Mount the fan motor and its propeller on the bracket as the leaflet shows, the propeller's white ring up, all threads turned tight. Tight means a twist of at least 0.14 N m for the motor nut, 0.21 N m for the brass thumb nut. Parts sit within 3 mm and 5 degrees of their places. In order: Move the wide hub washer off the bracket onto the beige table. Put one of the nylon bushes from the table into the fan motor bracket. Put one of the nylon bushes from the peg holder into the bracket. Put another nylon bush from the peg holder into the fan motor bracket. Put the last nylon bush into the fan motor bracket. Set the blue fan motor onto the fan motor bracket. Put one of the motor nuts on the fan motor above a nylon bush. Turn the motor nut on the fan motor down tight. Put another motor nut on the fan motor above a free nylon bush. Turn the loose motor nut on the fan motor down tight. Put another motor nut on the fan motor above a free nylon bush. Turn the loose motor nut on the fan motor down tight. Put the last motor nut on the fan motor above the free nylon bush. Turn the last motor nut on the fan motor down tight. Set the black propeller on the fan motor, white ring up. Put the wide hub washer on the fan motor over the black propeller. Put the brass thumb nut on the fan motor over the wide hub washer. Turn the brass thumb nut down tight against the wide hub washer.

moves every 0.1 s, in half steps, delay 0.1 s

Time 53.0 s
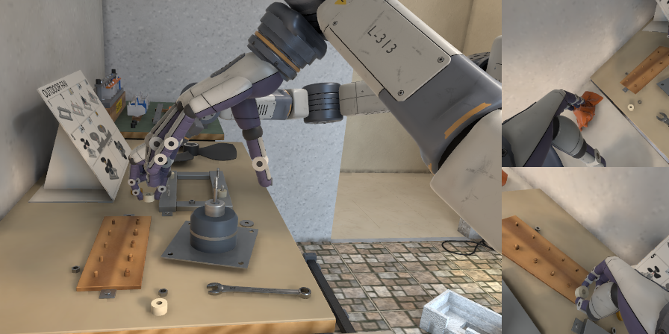C518 R451585467499600500402499482009t515530624i515563625m507545563r490542556l478542551e548539512 L490538365500600500600500498096t515512623i521394624m504394625r487393622l472396602e550527298

R513484601500504497500
R511486589
R509488576500504500500
R507490555
R505494539
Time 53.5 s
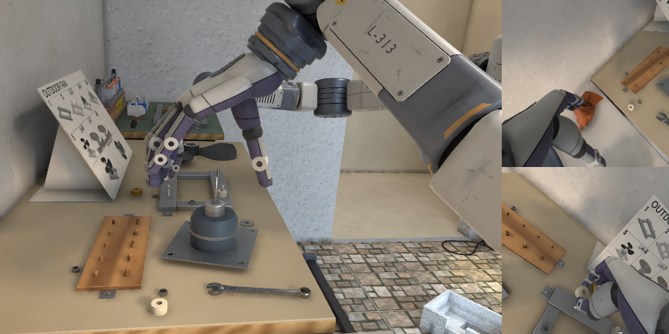C518 R455581491500600500401500485009t515530624i515563625m507545563r490542556l478542551e556537523 L490538365500600500600500498096t515512623i521394624m504394625r487393622l472396602e550527298

R502498521
hold
hold
hold
R504514498e500498503
R506528497
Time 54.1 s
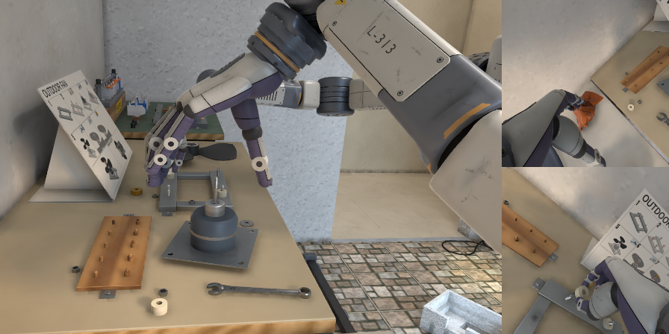C518 R455581496500600500401500486009t515530624i515563625m507545563r490542556l478542551e558537525 L490538365500600500600500498096t515512623i521394624m504394625r487393622l472396602e550527298

R507534498
R504526498
R501516499
R500506500
hold
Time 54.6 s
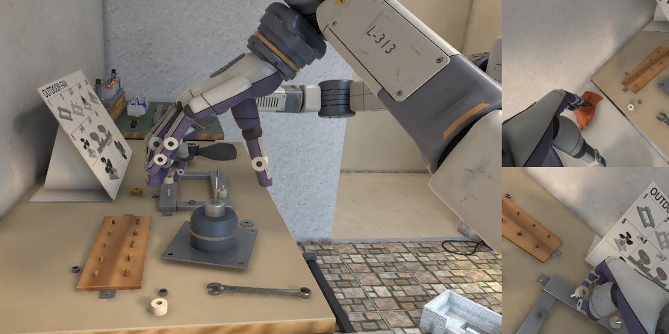C518 R456587496500600500401500486009t515530624i515563625m507545563r490542556l478542551e559538526 L490538365500600500600500498096t515512623i521394624m504394625r487393622l472396602e550527298

hold
R500502500
R500508500
R500512500
R500512500
R500512500
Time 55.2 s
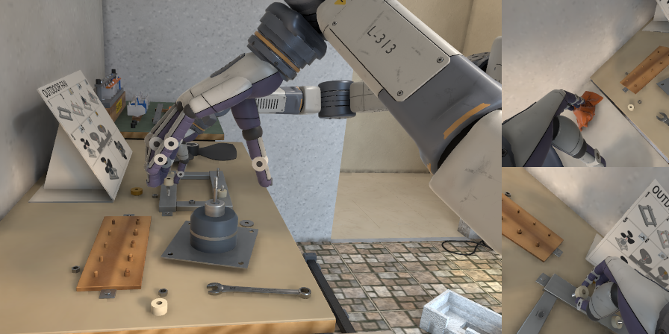C518 R456588496500600500401500486009t515530624i515563625m507545563r490542556l478542551e559539525 L490538365500600500600500498096t515512623i521394624m504394625r487393622l472396602e550527298

R500514500
R500514500
R500512500
R500512500
R500512500
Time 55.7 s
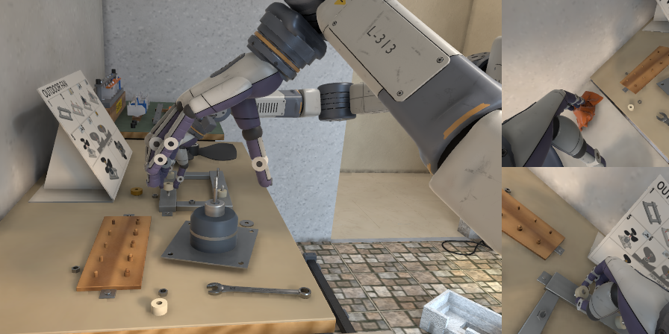C518 R456591496500600500401500486009t515530624i515563625m507545563r490542556l478542551e559540525 L490538365500600500600500498096t515512623i521394624m504394625r487393622l472396602e550527298

R500512500
R500512500
R500512500
R500512500
R500510500
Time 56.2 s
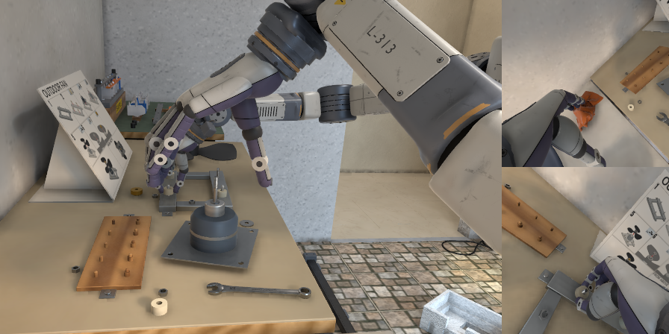C518 R456594496500600500401500486009t515530624i515563625m507545563r490542556l478542551e559542524 L490538365500600500600500498096t515512623i521394624m504394625r487393622l472396602e550527298

hold
hold
hold
Rt500503499i500497499 L503500481
R500498500t500499500i500499500 L507500463500502500500
R500486500t500498500i500502500 L510500439
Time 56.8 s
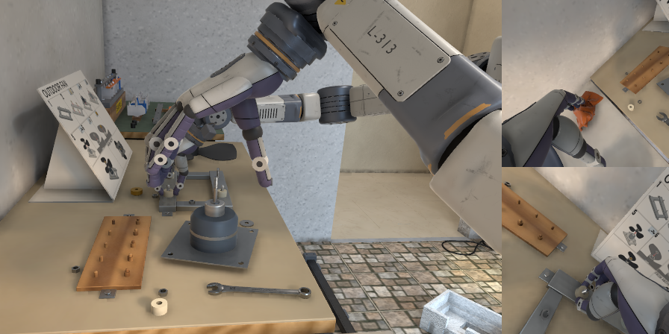C518 R456595496500600500401500486009t515530624i515563625m507545563r490542556l478542551e559542524 L490538364500600500600500498096t515512623i521394624m504394625r487393622l472396602e550527298

R500474494t500496500i500504500 L512500424500504500500
R503464476t500496500i500505500 L514502413500504500500
R508464453t500499500i500502500m500500501r500500501l500500501 L516500409500504500500
R511470426t500496500i500504500m500499505r500500503l500499501 L516500414500504500500
R514482405500498500500m499500506r500499503l501498505e479494481 L514500426
